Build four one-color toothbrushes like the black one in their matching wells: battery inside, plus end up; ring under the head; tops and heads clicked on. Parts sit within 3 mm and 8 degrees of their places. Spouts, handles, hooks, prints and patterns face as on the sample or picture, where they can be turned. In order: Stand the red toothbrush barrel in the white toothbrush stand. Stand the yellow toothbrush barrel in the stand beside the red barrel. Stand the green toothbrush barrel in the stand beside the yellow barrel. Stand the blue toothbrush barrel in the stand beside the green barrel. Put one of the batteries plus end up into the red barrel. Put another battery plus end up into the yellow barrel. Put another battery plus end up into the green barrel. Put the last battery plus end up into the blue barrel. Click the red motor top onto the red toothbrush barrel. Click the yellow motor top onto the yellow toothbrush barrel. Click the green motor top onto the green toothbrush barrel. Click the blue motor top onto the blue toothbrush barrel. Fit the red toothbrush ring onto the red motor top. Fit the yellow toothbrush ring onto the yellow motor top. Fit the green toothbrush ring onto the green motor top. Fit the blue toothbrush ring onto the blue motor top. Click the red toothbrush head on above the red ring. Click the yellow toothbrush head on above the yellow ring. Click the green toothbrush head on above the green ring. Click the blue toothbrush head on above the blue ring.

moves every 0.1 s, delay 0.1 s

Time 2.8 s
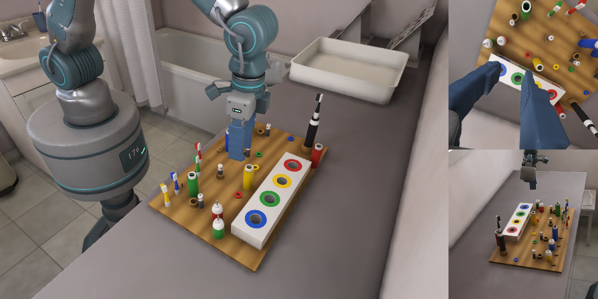C541 R513601370500600499538501593038e437492411

R546505530500504499500
R545505530500504499500
R545505530501504500500
R545505530501504499500
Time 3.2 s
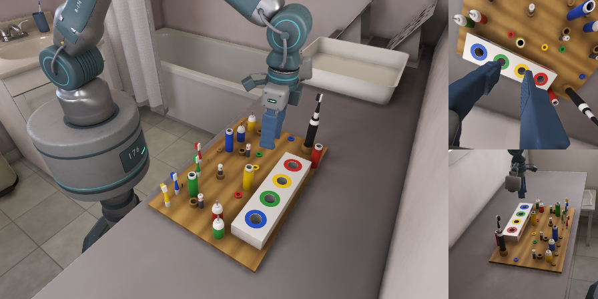C541 R532603382500600499543501590038e449499414

R545506529500504499500
R545507529500504499500
R545508529500504499500
R545510529500504499500
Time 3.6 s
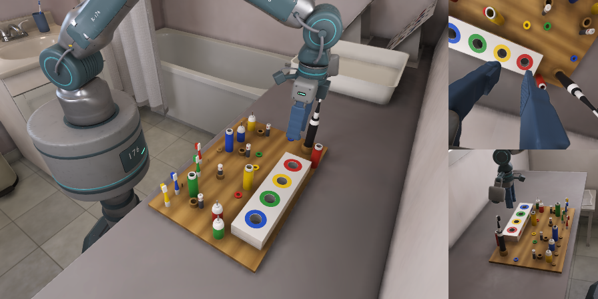C541 R551606394499600500549501587038e462510418

R544511529500504499500
R540514526500504499500
R534516522500503499500
R522515515500502499500
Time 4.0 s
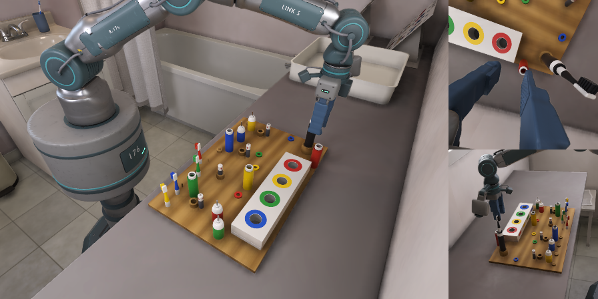C541 R569611405499600499554501584038e475526422

R511512508500502499500
R503505502
hold
hold
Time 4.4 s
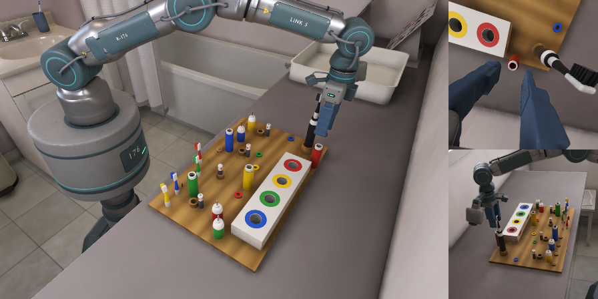C541 R574616409500600499556501583038e480536424

hold
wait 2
R497498499
hold
R497498500
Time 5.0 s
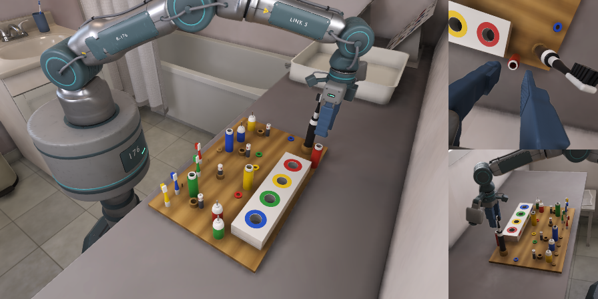C541 R574616408500600499555501583038e480536424

R498498500
R498498500
R498500500
R498509499501500500500
